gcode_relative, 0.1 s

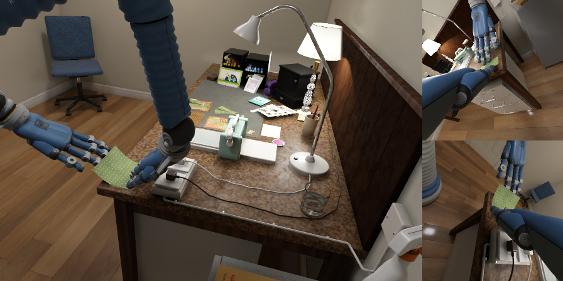R 566 -545 775, 19 -30 -94, 43 88 -20, 45, tips 92 165 118, 47 229 154, 8 245 162, -31 231 155. L 575 -125 765, 19 6 -98, -39 92 -2, 45, tips 92 -165 118, 47 -228 156, 8 -245 162, -30 -231 155. Camera -139 -806 1428, 85 17 -51, 24 -97 8

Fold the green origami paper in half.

T1 G91 G1 X0.0 Y0.1 Z0.0 A0.0 B0.0 C0.0 S44.0
T2 G91 G1 X-0.6 Y-6.2 Z7.3 A0.0 B0.0 C0.0 S45.0
